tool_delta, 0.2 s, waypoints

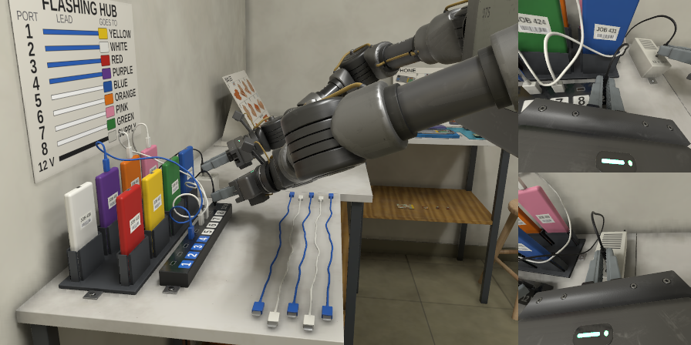R -139 318 1167, -90 41 -13, -14 0 99, 8. L -92 338 990, -81 42 40, 44 0 90, 8. Base. Camera 394, 0 28 96, 100 0 0

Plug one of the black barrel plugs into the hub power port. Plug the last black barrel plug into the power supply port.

R491500503500500500492 L491500504500500500492 B500500500
